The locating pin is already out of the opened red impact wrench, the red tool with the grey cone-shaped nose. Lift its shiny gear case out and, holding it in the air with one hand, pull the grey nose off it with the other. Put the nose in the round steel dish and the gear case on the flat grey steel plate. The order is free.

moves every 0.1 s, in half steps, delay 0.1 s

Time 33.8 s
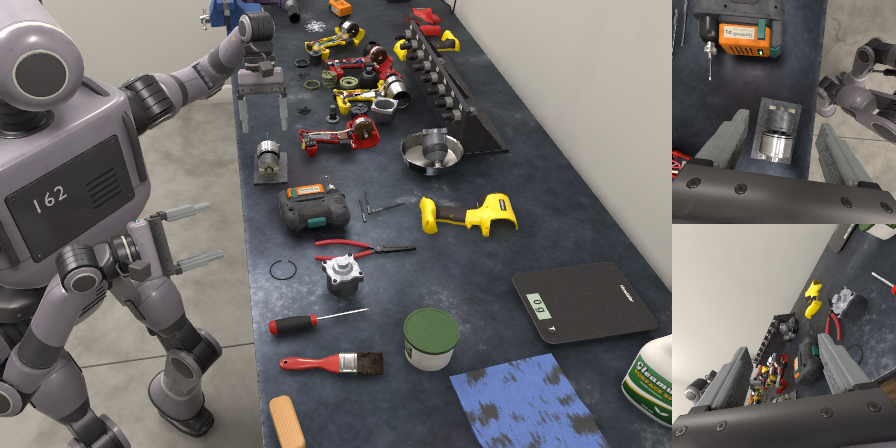C543 R449673431588507547521583448073e358726390 L459686528504592461401500489078e416685582

hold
L501496499497500500500
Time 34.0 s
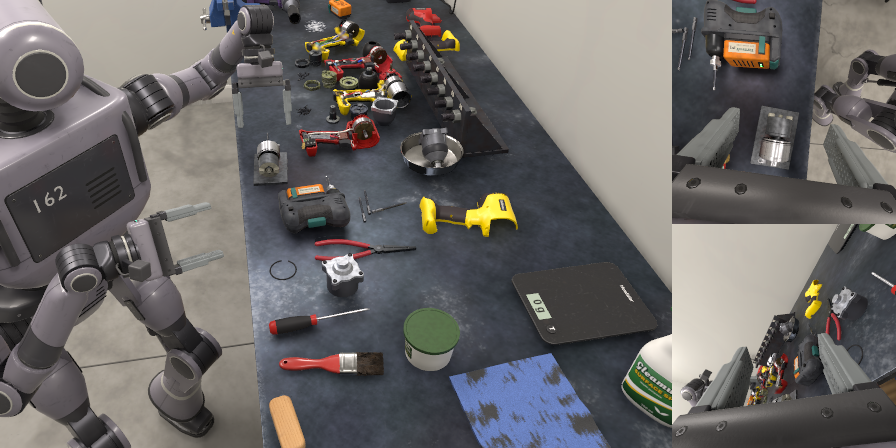C543 R449673431588507547521583448073e358726390 L460683527505590456401500489094e417685582

hold
hold
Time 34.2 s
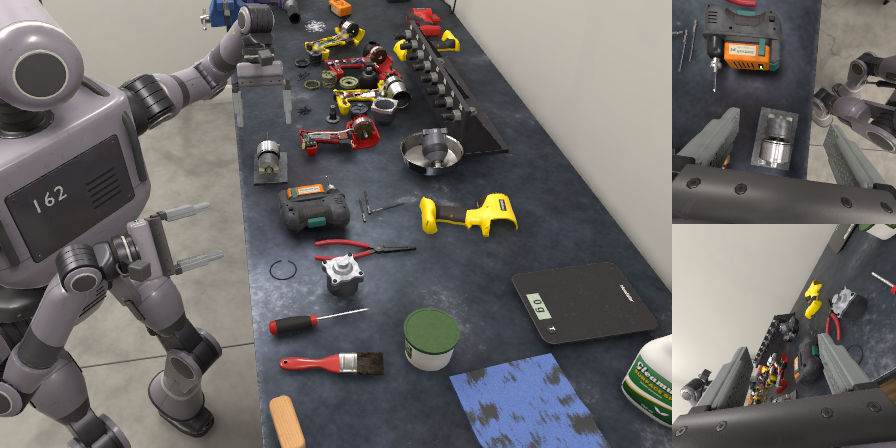C543 R449673431588507547521583448073e358726390 L460682527505589456401500489094e418685582

hold
hold
